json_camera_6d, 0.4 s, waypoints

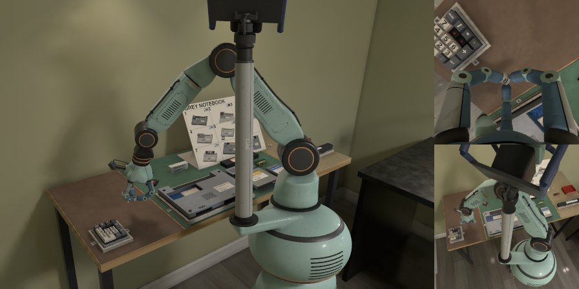R -290 189 1289, -25 88 41, 46 -27 85, 16, tips 0 -16 133, 13 7 133, -15 8 133. Base. Camera 1617, 3 -92 -39
{"arm": {"position": [-0.290, 0.189, 1.289], "rotation": [-0.852, -0.400, 0.338, 0.462, -0.268, 0.846], "gripper": 0.016, "thumb": [0.000, -0.016, 0.133], "index": [0.013, 0.007, 0.133], "middle": [-0.015, 0.008, 0.133]}, "base": [0.000, 0.000, 0.000]}

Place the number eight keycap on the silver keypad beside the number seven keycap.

{"arm": {"position": [-0.348, 0.232, 1.220], "rotation": [-0.700, -0.342, 0.626, 0.708, -0.226, 0.669], "gripper": 0.001, "thumb": [0.000, -0.013, 0.131], "index": [0.007, 0.004, 0.129], "middle": [-0.009, 0.005, 0.130]}, "base": [0.000, 0.000, 0.000]}
